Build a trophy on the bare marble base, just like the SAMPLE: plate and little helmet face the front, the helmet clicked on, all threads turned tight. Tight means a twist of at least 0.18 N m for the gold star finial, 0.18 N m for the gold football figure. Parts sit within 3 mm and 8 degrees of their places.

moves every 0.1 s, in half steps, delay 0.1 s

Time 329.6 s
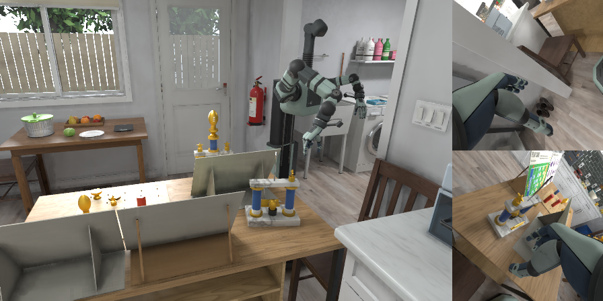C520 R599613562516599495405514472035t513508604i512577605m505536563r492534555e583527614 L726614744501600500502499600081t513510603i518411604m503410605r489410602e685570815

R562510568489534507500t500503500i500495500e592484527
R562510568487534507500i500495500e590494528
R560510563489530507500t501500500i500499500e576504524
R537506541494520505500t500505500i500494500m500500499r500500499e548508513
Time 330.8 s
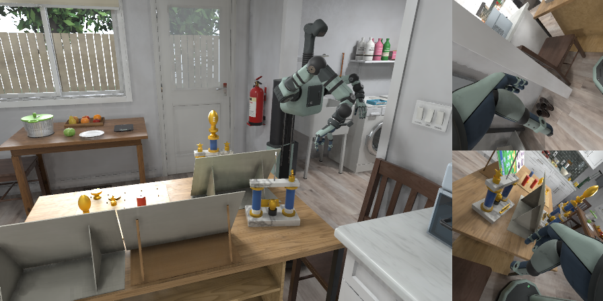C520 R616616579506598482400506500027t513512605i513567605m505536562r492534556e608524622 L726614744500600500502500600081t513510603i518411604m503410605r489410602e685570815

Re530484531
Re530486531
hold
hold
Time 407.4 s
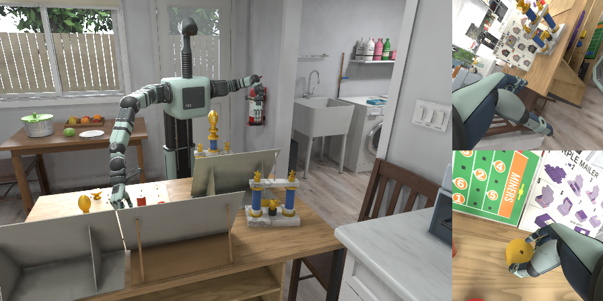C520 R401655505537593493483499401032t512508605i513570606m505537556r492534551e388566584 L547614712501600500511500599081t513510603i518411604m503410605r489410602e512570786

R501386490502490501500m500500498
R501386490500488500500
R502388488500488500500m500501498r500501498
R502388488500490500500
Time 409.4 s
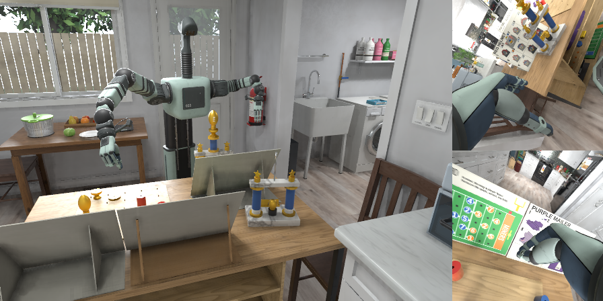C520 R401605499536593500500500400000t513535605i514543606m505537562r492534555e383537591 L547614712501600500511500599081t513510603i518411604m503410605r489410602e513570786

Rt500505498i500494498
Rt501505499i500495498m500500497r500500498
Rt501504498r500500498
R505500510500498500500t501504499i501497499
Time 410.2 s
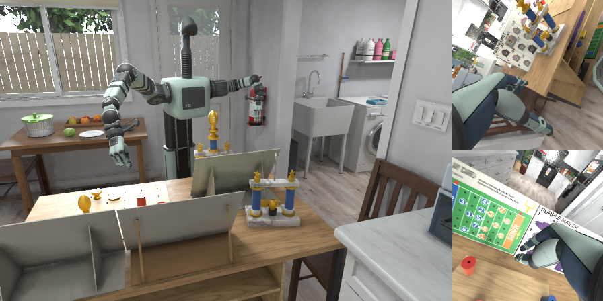C520 R410607507536593503507500400011t512521606i513553608m505537560r491534553e385531593 L547614712501600500511499599081t513510603i518411604m503410605r489410602e513570786

R567554567501484498500i500522497m500500502r500500502
R564558564501482498500
R560562563500482500500i500503499
R560562561500484500500t501500500
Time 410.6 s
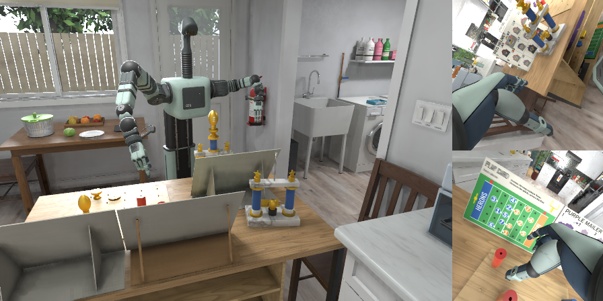C520 R424619521536593507519500402049t512497604i513581605m505537562r492534555e390529594 L547614712501600500511500599081t513510603i518411604m503410605r489410602e513570786

R560566561501484498500
R559568559501484498500
R555572557500484500500
R552576554500482500500
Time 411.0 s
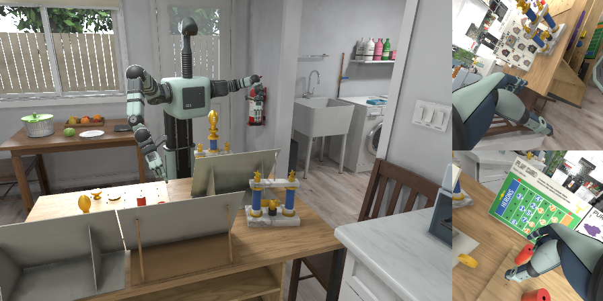C520 R437633533535593511530500405049t513497604i513582605m505537562r492534555e396533591 L547614712501600500511500599081t513510603i518411604m503410605r489410602e513570786

R550578554500482500500
R549578551501484498500
R549580549501484498500
R544574546500484500500
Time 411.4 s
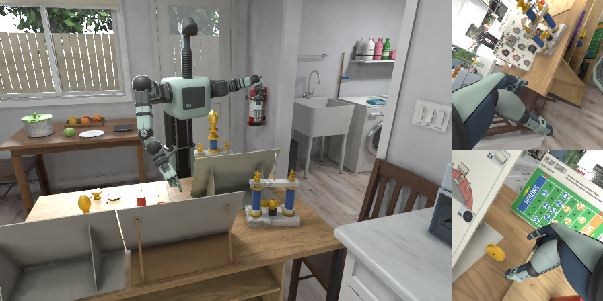C520 R448650544534593516542500409049t513497604i513582605m505537562r492534555e403544587 L547614712501600500511500599081t513510603i518411604m503410605r489410602e513570786

R526544529
R509514511
hold
R496498501
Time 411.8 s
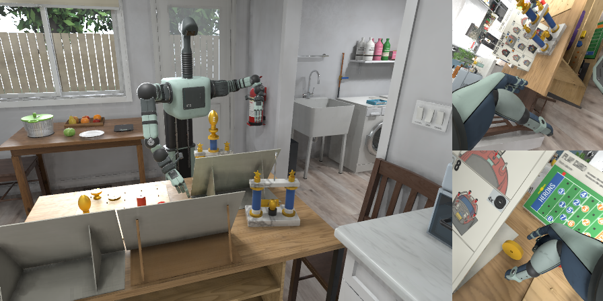C520 R453658549533593518547500412049t513497604i513582605m505537562r492534555e408552585 L547614712501600500511500599081t513510603i518411604m503410605r489410602e512570786

hold
hold
R496500499
hold
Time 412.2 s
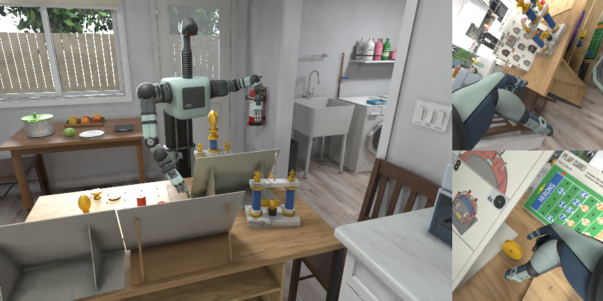C520 R453658549533593518547500412049t513497604i513582605m505537562r492534555e408552585 L547614712501600500511500599081t513510603i518411604m503410605r489410602e512570786

hold
R499500502
R508514509
R519528514
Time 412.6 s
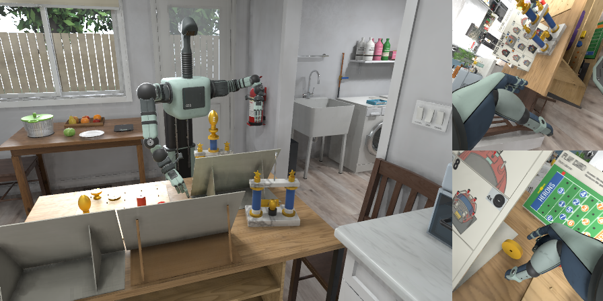C520 R453658549533593518547500412049t513497604i513582605m505537562r492534555e408552585 L547614712501600500511500599081t513510603i518411604m503410605r489410602e512570786

R515536513
R508534509
R497524510
R492512512
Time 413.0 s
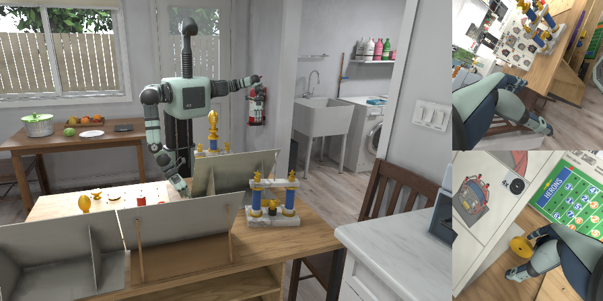C520 R456666551533593518547500412049t513497604i513582605m505537562r492534555e411558585 L547614712500600500511500599081t513510603i518411604m503410605r489410602e512570786

R489504515
R488500517
R487498515
R484498510
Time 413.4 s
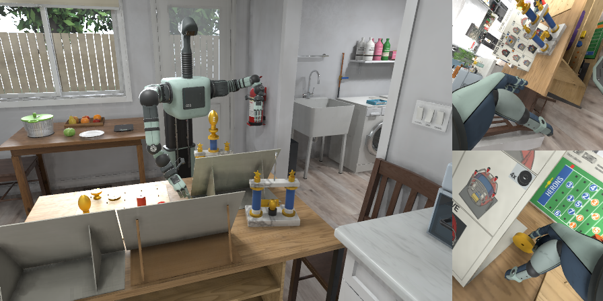C520 R454667555533593518547500412049t513497604i513582605m505537562r492534555e410559585 L547614712501600500511500599081t513510603i518411604m503410605r489410602e512570786

R477500501
R473500493
R479500493
hold
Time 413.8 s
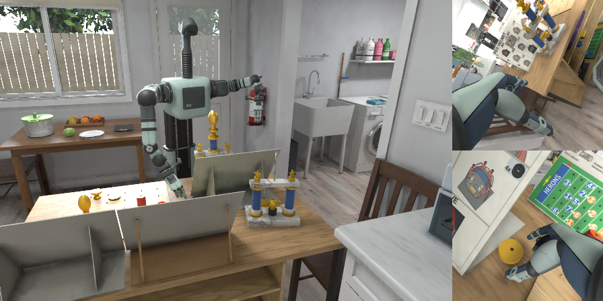C520 R450667554533593518547500412049t513497604i513582605m505537562r492534555e408559584 L547614712501600500511500599081t513510603i518411604m503410605r489410602e512570786

hold
hold
hold
hold
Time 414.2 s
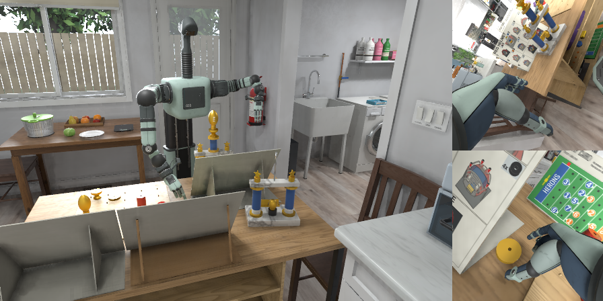C520 R449667554533593518547500412049t513497604i513582605m505537562r492534555e407559584 L547614712501600500511500599081t513510603i518411604m503410605r489410602e512570786

hold
R499498502
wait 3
R516518501
R532538500499498497500t500502500i500498500
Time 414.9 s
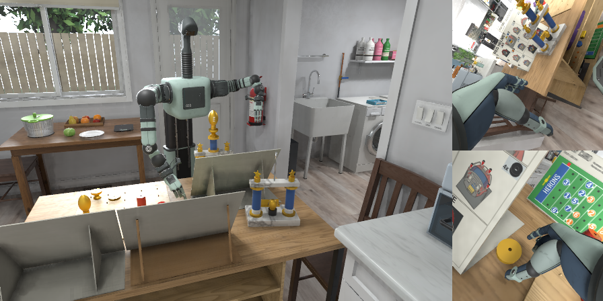C520 R450667554533593518547500412049t513497604i513582605m505537562r492534555e407559584 L547614712501600500511500599081t513510603i518411604m503410605r489410602e512570786

R529546501t500505500i500495500
R517540499
R508524501t500505500i500495500
R499510502t500504500i500495500
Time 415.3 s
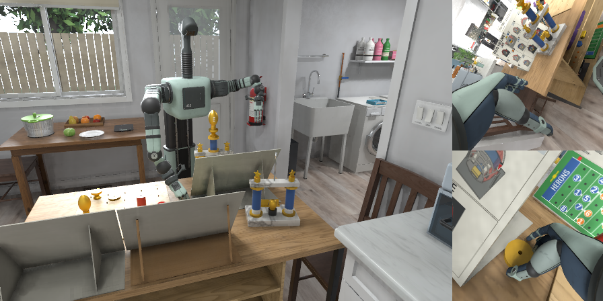C520 R456676554533593518548499412042t513502605i513577605m505537562r492534555e411568584 L547614712500600500511500599081t513510603i518411604m503410605r489410602e513570786

R497502501t500504500i500495500
Rt500504500i500495500
Ri500495500
Rt500503500i500495500
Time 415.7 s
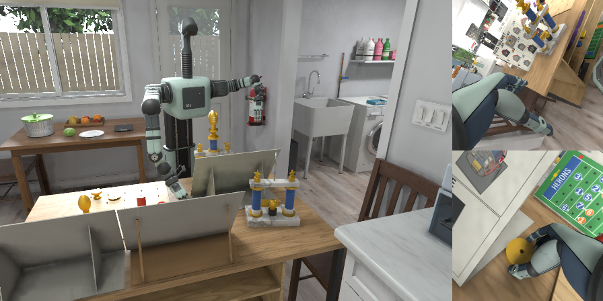C520 R456677554534593517548499412035t513506605i513572605m505537562r492534555e412569585 L547614712501600500511500599081t513510603i518411604m503410605r489410602e512570786

Ri500496500
R497500501t500508500i500492500m500500498r500500498
R497496501t501513499i501488499m500500497
R497470501r500500497
R493442496500502500500t501514499i501486499m500500497
R481418481500506500500m500500497r500500498
